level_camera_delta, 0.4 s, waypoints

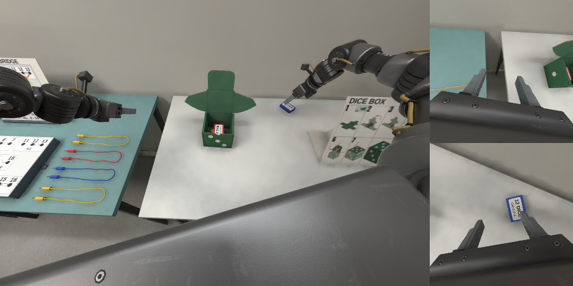R 403 526 619, -21 93 30, 83 1 56, 76. L -345 406 419, 20 72 66, 96 0 -29, 62. Base. Camera 630, 0 84 55, 100 0 0

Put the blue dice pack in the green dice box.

R526531534498499498500 L500500500 B500500500
